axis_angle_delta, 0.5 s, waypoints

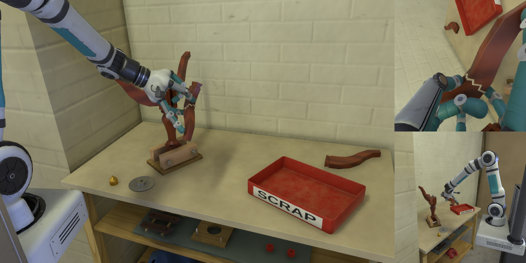R 553 -277 292, 33 -76 -56, 63 61 -47, 65, tips 0 -6 145, 111 -36 130, 27 42 152, -38 55 149, 20 6 93. Base. Camera -367 -483 626, 89 19 -42, 17 -98 -8

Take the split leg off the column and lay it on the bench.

position: -3.4 -2.8 -7.8; rotation: 0.56 -0.39 -0.73 50.2; gripper: 4.9; thumb: 0.0 1.3 -0.8; index: 0.0 0.0 0.0; middle: -0.6 -1.4 -0.2; ring: 0.7 -1.3 0.0; little: 0.0 0.0 0.0
